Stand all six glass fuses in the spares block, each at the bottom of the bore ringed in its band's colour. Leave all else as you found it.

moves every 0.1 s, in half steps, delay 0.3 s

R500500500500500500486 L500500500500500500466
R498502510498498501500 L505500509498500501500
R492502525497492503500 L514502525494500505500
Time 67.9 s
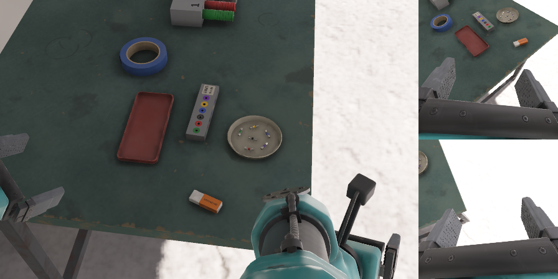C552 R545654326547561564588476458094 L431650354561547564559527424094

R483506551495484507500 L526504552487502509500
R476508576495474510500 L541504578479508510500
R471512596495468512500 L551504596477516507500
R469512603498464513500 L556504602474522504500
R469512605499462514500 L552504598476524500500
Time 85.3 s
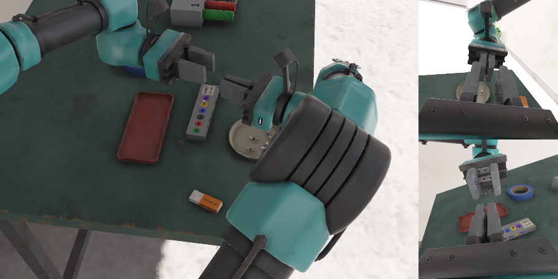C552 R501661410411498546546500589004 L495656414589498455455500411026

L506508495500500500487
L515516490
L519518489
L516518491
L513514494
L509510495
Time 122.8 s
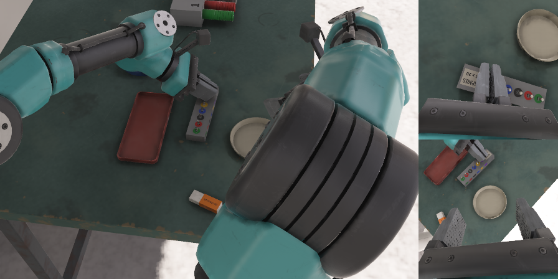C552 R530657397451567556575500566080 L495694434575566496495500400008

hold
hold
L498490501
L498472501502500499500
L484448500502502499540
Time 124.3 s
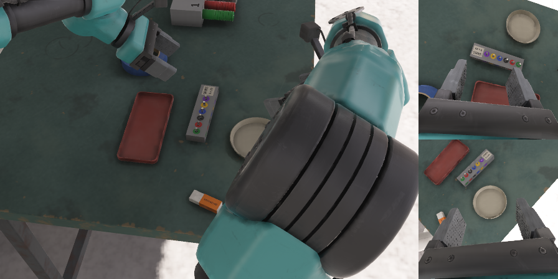C552 R530657397451567556575500566080 L475671435574567496495500400067

hold
hold
hold
hold
hold
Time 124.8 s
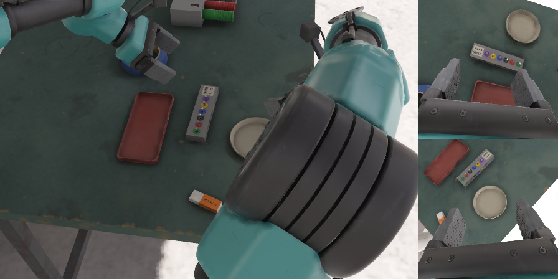C552 R530657397451567556575500566080 L475671435574567496495500400080

hold
hold
hold
hold
hold
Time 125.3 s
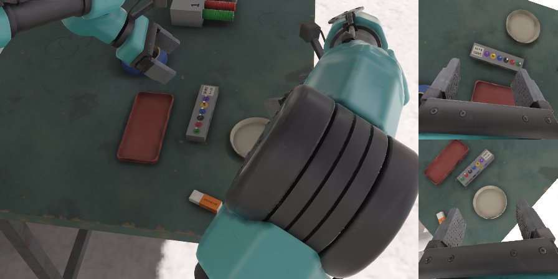C552 R530657397451567556575500566080 L475671435574567496495500400080

done
